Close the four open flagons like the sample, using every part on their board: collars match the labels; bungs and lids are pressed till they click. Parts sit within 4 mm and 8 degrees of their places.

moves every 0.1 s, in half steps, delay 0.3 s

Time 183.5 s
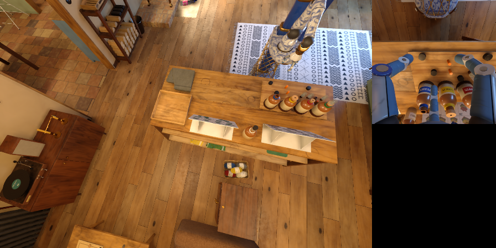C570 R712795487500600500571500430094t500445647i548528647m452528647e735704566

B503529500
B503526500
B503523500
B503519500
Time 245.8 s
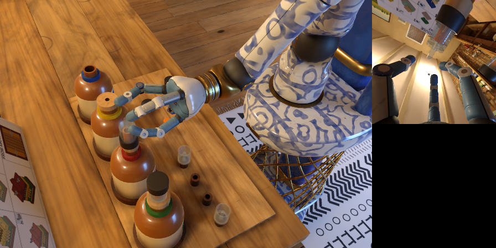C550 R479617349415500447553500415042t500449647i516509647m484509647e579547388

hold
R504498502
hold
R504500502
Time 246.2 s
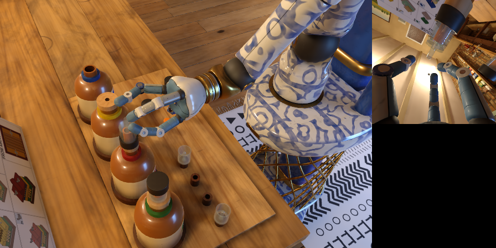C550 R479617348415500447553500415039t500449647i514508647m486508647e579547389

R505514504
R503530508
R501542507
R502546505
R504544502
R504538502
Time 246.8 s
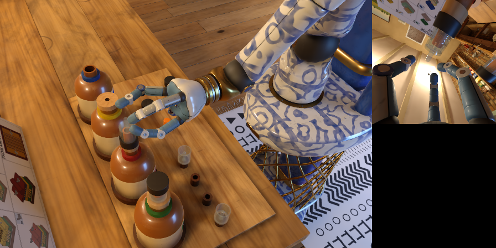C550 R479621349415500447553500415039t500449647i514508647m486508647e577551382

R504530502
R502520501
R502510501
hold
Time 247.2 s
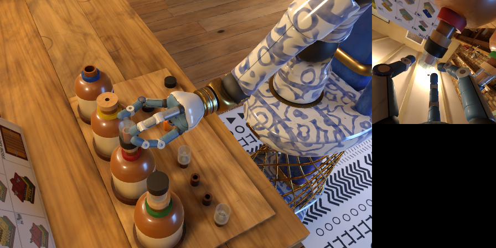C550 R479630349415500447553500415039t500449647i514508647m486508647e573558374

hold
R503500503
R500502504
hold
hold
